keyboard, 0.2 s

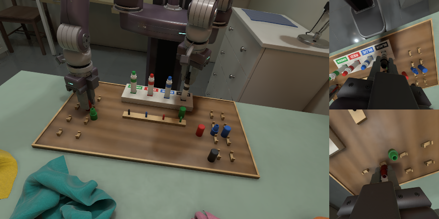R -213 429 486, 1 100 0, -35 0 -94, 22. L 126 332 558, 7 98 17, 82 4 -57, 22. Base. Camera 465, 8 66 75, 99 -12 0

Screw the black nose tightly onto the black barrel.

R> x22 L> d1 f2 w1 k9 j3 x22
